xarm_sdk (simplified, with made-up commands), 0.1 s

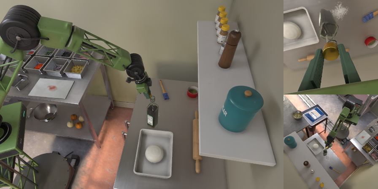R 967 -132 310, 27 -4 -96, 39 92 7, 31. Camera 743 -812 1141, 17 63 -75, 95 -30 -4
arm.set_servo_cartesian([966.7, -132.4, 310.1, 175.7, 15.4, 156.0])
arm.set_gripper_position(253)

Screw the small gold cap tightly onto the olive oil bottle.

arm.set_servo_cartesian([978.1, -134.6, 299.1, 175.7, 15.5, 156.0])
arm.set_gripper_position(0)
